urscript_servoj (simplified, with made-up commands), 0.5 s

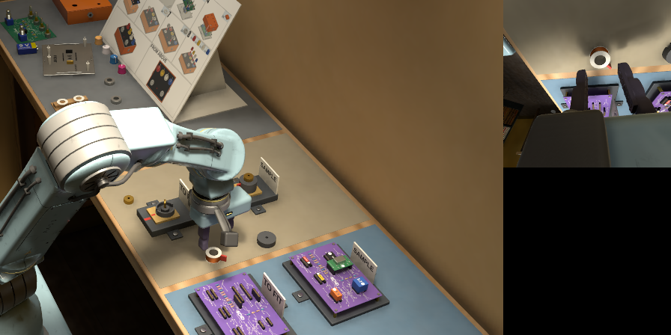R joints 70 28 78 124 -52 64 -86, 420 -62 50, -1 0 -100, 99 11 -1, 38. Torso joints 440. Camera -133 -1016 1057, 44 67 -60, 87 -49 9
servoj([1.2238, 0.4937, 1.3563, 2.1716, -0.9009, 1.1237, -1.5058])
rq_move(121)
set_torso([0.440])

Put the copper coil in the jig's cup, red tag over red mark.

servoj([1.1964, 0.5041, 1.3246, 2.1866, -0.9193, 1.0929, -1.4739])
